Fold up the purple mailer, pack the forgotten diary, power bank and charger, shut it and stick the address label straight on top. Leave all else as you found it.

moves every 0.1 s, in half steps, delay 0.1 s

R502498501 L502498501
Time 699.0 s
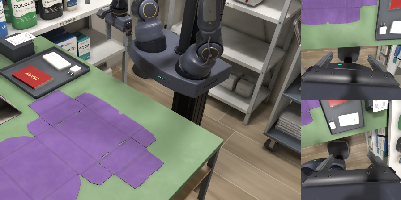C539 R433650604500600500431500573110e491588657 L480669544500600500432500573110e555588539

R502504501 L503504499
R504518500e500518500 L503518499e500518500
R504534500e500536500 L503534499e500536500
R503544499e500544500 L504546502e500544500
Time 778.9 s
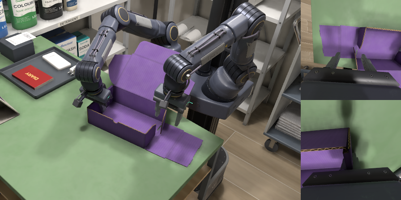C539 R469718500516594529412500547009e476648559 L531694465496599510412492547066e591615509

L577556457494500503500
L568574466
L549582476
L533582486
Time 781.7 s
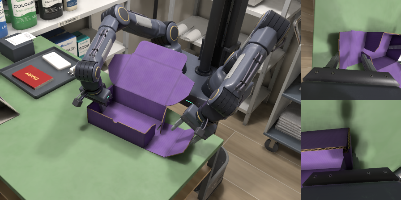C539 R468718501516594529412500547009e476648559 L543707457456587523424450541067e608618500

L510522498508500515500
hold
hold
L499498502500500500500
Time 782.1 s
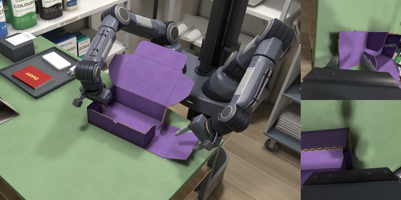C539 R469718500516594529412500547009e476648559 L545711456446579528431439537067e612622495

L500500500500500500460
L502500501500500500460
L501498503500500500460
L501498503
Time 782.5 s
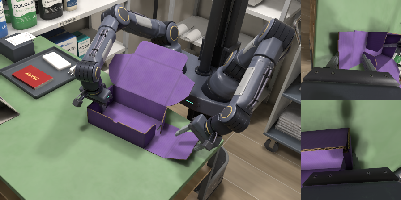C539 R469718500516594529412500547009e476648559 L545712456446579529431439537066e611622495

L499498502500500500460
L499500502500500500460
L499500502500500500469
hold
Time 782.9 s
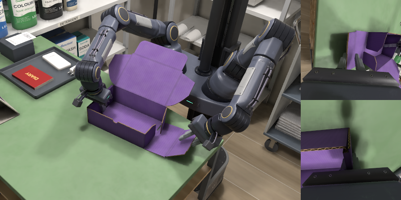C539 R469718500516594529412500547009e476648559 L545711456446579529430439537017e612622495

hold
hold
L504496500497500496500
L499478502492500485500
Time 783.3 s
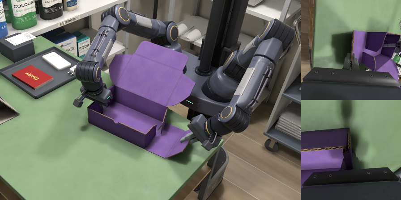C539 R469718500516594529412500547009e476648559 L544711457445578529431438537002e611622495

L491458504486500472500
L486450509483502468500
L481452510483502468500
R499506506 L476454515485500469500
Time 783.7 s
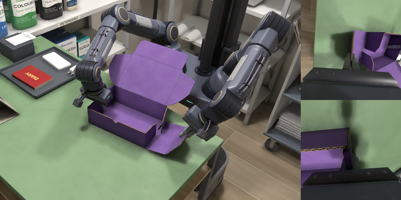C539 R469717500517594529412501548009e476648559 L542705457459588522422453542002e608617501

L471458516484500471500
L465460520484500471500
L461464522484500471500
L460472524484500471500
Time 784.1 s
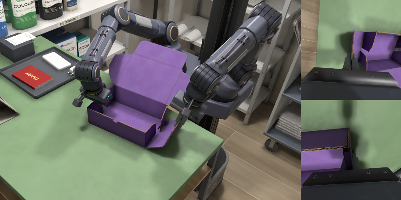C539 R469717500517594529412502548009e476648559 L537695460481598510414478546002e600614507

L457476525485500469500
L454480527485500469500
L451486528484500471500
L452494526484500471500
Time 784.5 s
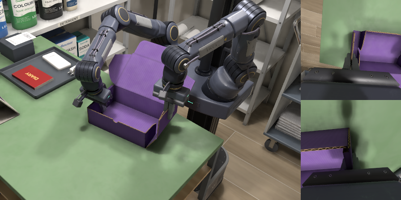C539 R469717500517594529412501547009e476648559 L529690464501600500412501547002e587614511

L456498524486500472500
L473500517491500484500
L491500509
hold
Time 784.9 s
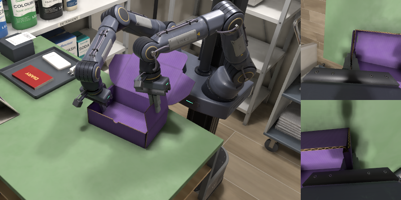C539 R469717500517594529412501547009e476648559 L519689470523597488415526546002e573618515

hold
L499500502500500500540
L499500502500500500540
L500498500500500500540
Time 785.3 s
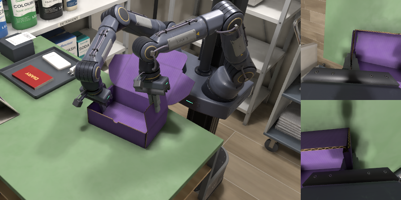C539 R469717500516594529412501547009e476648559 L519689470523597488415526546002e573618515

L502498501499500502540
L502498501499498502540
L501498503500498500531
hold
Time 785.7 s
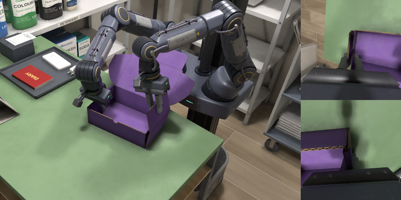C539 R469717500516594529412501547009e476648559 L519689470523597487415526546020e573618515

hold
L517494493503502506500
L546484477510502519500
L567476463514500528500
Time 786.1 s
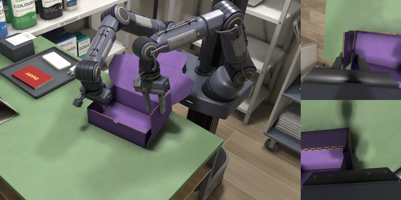C539 R469717500516594529412501547009e476648559 L520689470522597489415524546044e574618515

L573474462515500531500
L574478463517500532500
L576484463517500532500
L574494463516500529500
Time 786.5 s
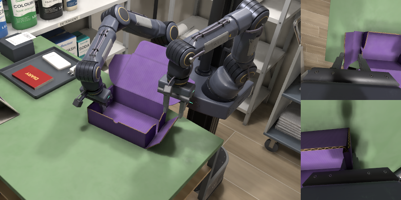C539 R469717500516594529412501547009e476648559 L535684461499600500412499548044e594613511

L573504462516500529500
L565522467516500529500
L558542472515500531500
L536564483513500527500
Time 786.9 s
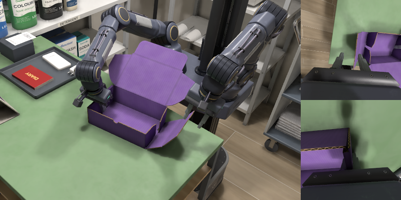C539 R469717500516594529412500547009e476648559 L550685453477597512415474546044e608613508

L511580497512500524500
L478576516510500519500
L447554531507500513500
L436526539509500509500
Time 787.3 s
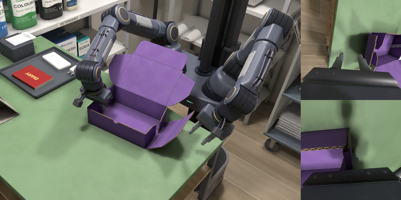C539 R469717500516594529412500547009e476648559 L554699451461590521421456543044e611617502

L446494537515498506500
L454472535519498503500
L456462536518500500500
L452462538518500500500
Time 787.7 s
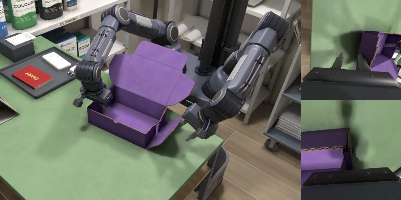C539 R469717500516594529412500547009e476648559 L541702459456585530424447537044e607618500

L450468539517500498500
L451476537514500494500
L451482537511500488500
L456492536508502481500
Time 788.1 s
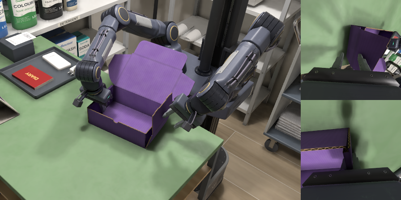C539 R469717500516594529412501547009e476648559 L530695467458581540422445530044e602619499

L462504532505506478500
L468514526503508472500
L473522524502510467500
L481524519498510470500
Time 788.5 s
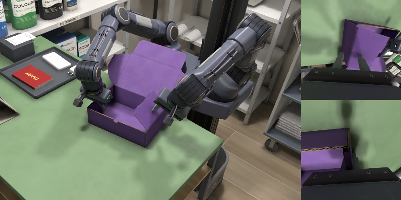C539 R469718500516595529411501546009e476648559 L522696473473585545415457531043e591621499

L490524510495510475500
L497524505495508479500
L500522504497508480500
L501526503493510478500
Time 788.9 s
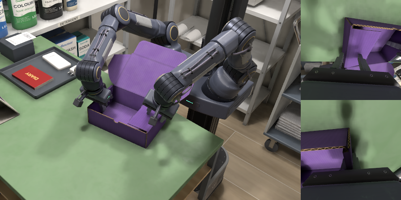C539 R469718500515595529411500546009e476648559 L519700475493590544410475537044e580625498

L501534498488512476500e447522510
L500530500489510478500
L502516501
hold
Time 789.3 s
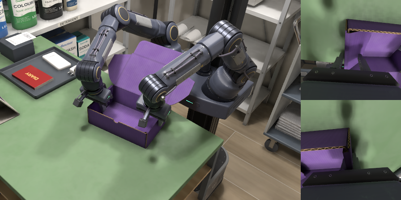C539 R469718500515595529411500546009e476648559 L519705475509592539411490544044e571629500

hold
hold
L511528497495504493460
L518550492493506487460
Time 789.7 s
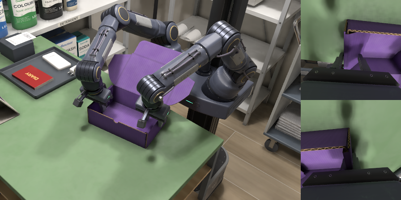C539 R469718500515595529411500546009e476648559 L519707475512592538411493545045e570630500

L518542492494504490460
L516520495497502496500
L511506497498500499460
hold
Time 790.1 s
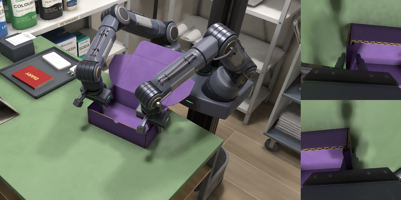C539 R469718500515595528412500547009e476648559 L521714474518592534412499547034e568631500

hold
hold
hold
hold
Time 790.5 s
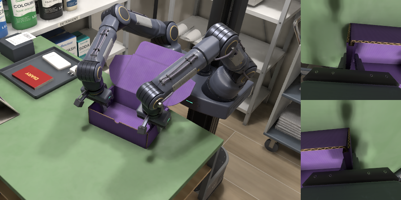C539 R469718500515595528412500547009e476648559 L521714474516592535412498547021e569631499

hold
hold
L508500498
L507494499
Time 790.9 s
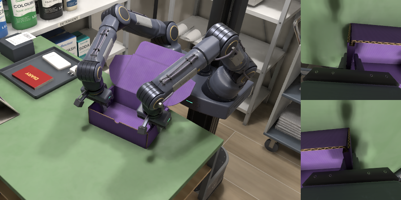C539 R469718500515595528412500547009e476648559 L521714474516592535412498547020e569631499

hold
hold
hold
hold
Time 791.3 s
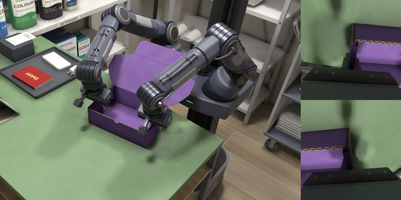C539 R469718500516595529411501546009e476648559 L522713473518592535412500547009e569631500

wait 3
L499500502
hold
hold
L498514504500502500507
L498530504
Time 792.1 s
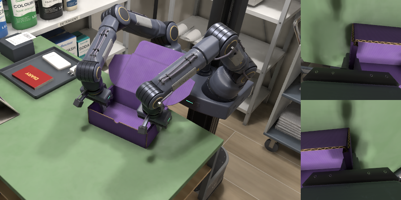C539 R469718500515595529411500546009e476648559 L522713473519592534412500547009e568631500

L498538504
L498542504503502499500
L501534503500502500507
L502534505
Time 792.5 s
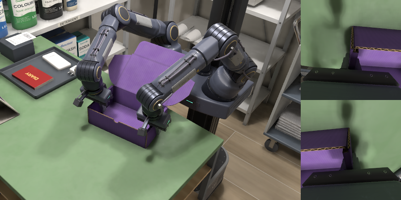C539 R469718500515595528411500547009e476648559 L522717473517593531412500548010e568632499

L502532508509500496500
hold
hold
R503498504506502497525 L505510512513500493524
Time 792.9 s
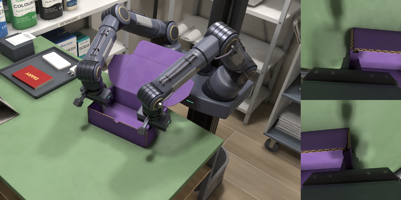C539 R469718500515595528412500547009e476648559 L521718472515595529412500548010e568631500

R503492504 L505496512
L505494512
hold
R503494504
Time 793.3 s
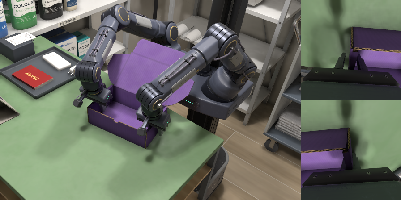C539 R469717500516594530412500547013e476648559 L521717473517593532412500547034e568631500

hold
R501500503501500498500
hold
hold
hold
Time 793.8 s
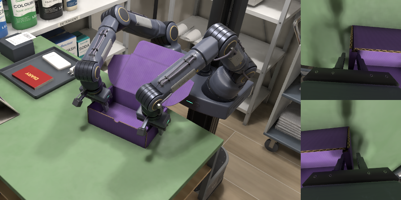C539 R469717501517594530412501547034e476648559 L521716473518593533412500548034e568632500

hold
R501502503
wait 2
L504502502
R501494503e499500497 L504494502e493502496
R501480503e497486496 L504482502e493488496
R504464502e499470497 L503466504e496472495
R504450502e502460496 L503452504e497464496
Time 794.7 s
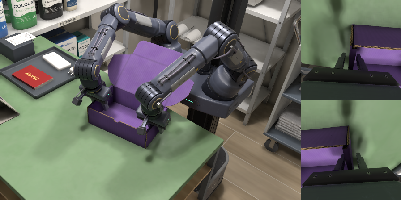C539 R469715501517594530412501547034e476647559 L521715473518592533412500548034e568630500

R502448501e502462496 L504450502e498464499
R501456503e502464496 L502454501e496466498
R501464503e500468496 L501462503e496468495
R502464501e500468496 L501464503e496468495
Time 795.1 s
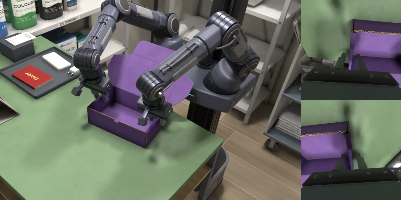C539 R469704501517594530412501547034e476637559 L522703474518592534412500548034e568621500

R502462501e500466496 L502462501e495466497
R502460501e500464496 L502460501e495464497
R501458503e500464496 L501460503e496464495
R501458503e499464497 L502460501e497466496
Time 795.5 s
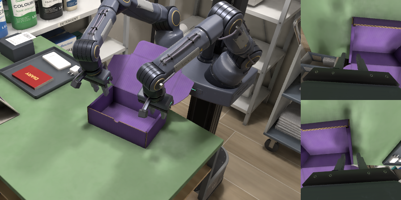C539 R469695501517594530412501547034e476629559 L522695474518592534412500548034e568613500

R501458503e499464497 L502458501e496464498
R504464502e500466496 L504464502e495466497
R502474501e498470495 L501474503e494470494
L501488503
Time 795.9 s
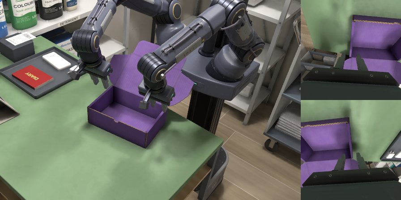C539 R469688501517594530412501547034e476621559 L522688474518592534412500548034e568604500

R501498503
hold
hold
hold
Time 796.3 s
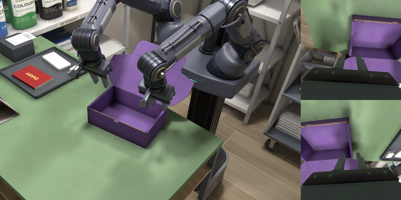C539 R469687501517594530412501547034e476618559 L522687474518592534412500548034e568602499

R472500519496486500540 L516498500498514508500
R443504535492472498540 L530498498496526516500
R432504543492466498540 L537498499494528520500
R433504541492464498540 L537498499494530520500
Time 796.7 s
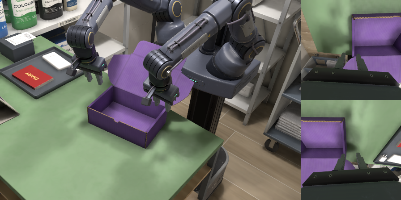C539 R461687505514595529406503535035e473617562 L525687473515594530419495558034e572599500

R433504541489464499540 L535498498494530520500
R433504541489466499540 L533498497493530517500
R433502541491466500539 L535500498493528517500
R434504539491466500500 L535500498494528520500
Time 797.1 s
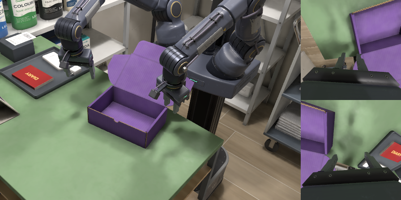C539 R446689514508596525401506509092e468616571 L533687473508597523435488575034e582592501

R431504540491466500500 L535498498494530520500
R433504541492466498500e474510536 L535498498494530520500
R434506539490466497500e474514536 L534498500494530520500
R434508539489466499500e477512535 L534498500494530520500
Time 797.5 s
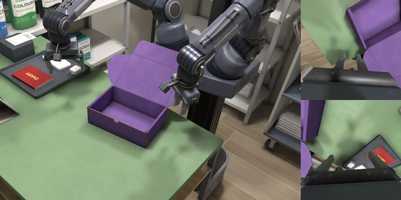C539 R431690522504598520402508483110e463616579 L540687472498598518456483588034e593588502

R434508539491466500500e479514532 L534498500494530520500
R434510539491466500500 L536496501494528520500
R435516538491466500500 L534498500495528518500
R435518538489466499500 L534498500495530518500
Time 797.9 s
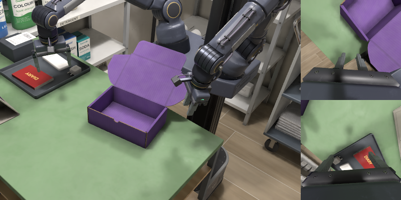C539 R416693531501599514410506458110e458619587 L547686472487598515479482596034e604585504

R437520537489466499500 L534498500494530520500
R438520540491466500500 L536498501494530520500
R439520538491466500500 L533496502494528520500
R437520537492466498500 L534496500494528520500
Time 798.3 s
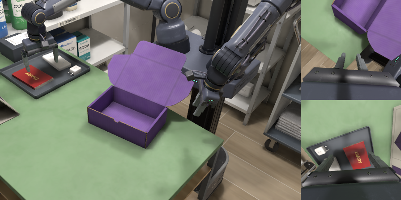C539 R402697539499600507423504436110e454624593 L554686471477596515503485599034e613584506

R437522537492466498500 L534498500494530520500
R443520535491468500500 L533498502493528517500
R468512522493480501500 L521498502497516510500
R489502508 L508498502500506504500
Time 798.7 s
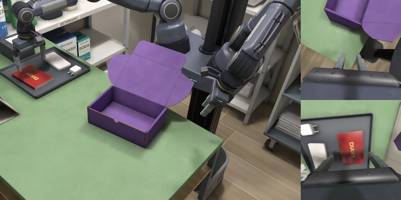C539 R389702546500600500441500420110e450632595 L561686471468593516524491597034e621583508

hold
L502500501
hold
hold
R504496502 L504498502
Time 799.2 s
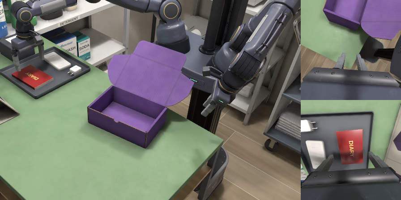C539 R389702546500600499442500419110e450634595 L561686471467593517526491596034e621583508

L504498500
R503496499
hold
hold
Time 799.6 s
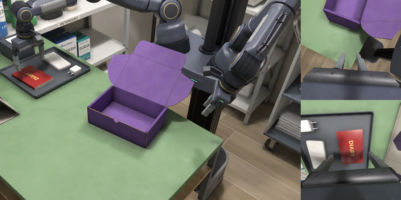C539 R389702546500600500442500419110e450633595 L561686471467593517526491596034e621583508

hold
R504530502
R504560502
R501562503
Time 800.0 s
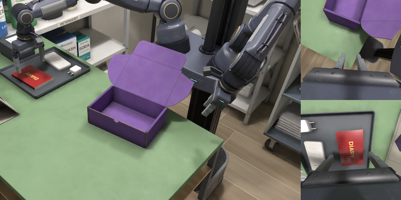C539 R389706546500600500442500419110e450634595 L561686471467593517526491596034e621583508

R500548500502500501500
R502536501 L504500502
R502530501
R501518503
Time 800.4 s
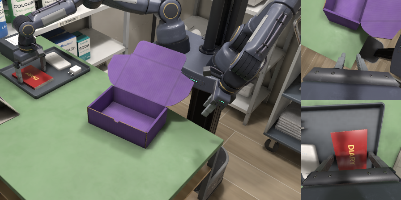C539 R389716546500600500442500419110e449640594 L561686471467593517526491596034e621583508

hold
hold
hold
R502498501500502500475
hold
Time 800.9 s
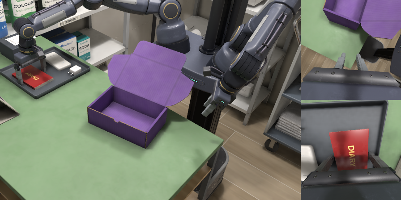C539 R389719546500600500442500419110e448641594 L561686471467593517526491596034e621583508

hold
hold
hold
hold
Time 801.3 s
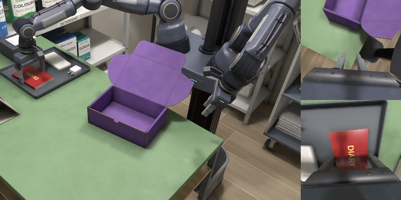C539 R389719546500600501441500419100e449641594 L561686471467593517526491596034e621583508

R504474502
R504430502e504472505
R514402494e510454507
R535404480500498500500
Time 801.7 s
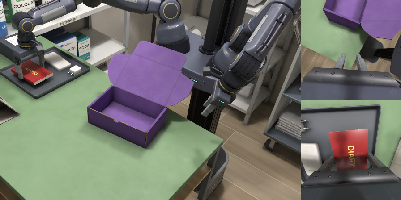C539 R389709546500600501441500419100e449638595 L561686471467593517526491596034e621583508

R561428467
R581458455498496499500
R592478451
R595482449500496500500
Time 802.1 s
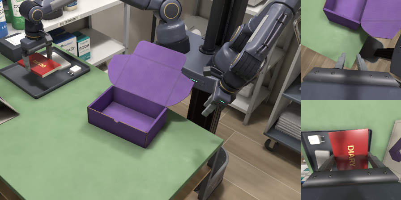C539 R403697538500600500443500418100e453625597 L561686471467593517526491596034e621583508

R595482449e516470491
R594482446501496498500
R593482450
R596484447498496499500
